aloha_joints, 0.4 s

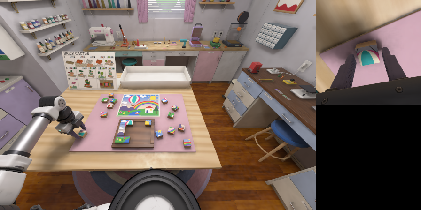R joints -95 85 86 94 94 94 106, 603 403 41, 0 0 -100, 97 -25 0, 46. Torso joints 647. Base. Camera 251 -5 581, 70 -5 -71, -7 -100 0
[-1.656, 1.485, 1.498, 1.641, 1.648, 1.648, 1.843, 0.42, 0.647, 0.000, 0.000, 0.000]

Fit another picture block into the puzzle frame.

[-1.657, 1.482, 1.501, 1.641, 1.650, 1.645, 1.844, 0.27, 0.647, 0.000, 0.000, 0.000]
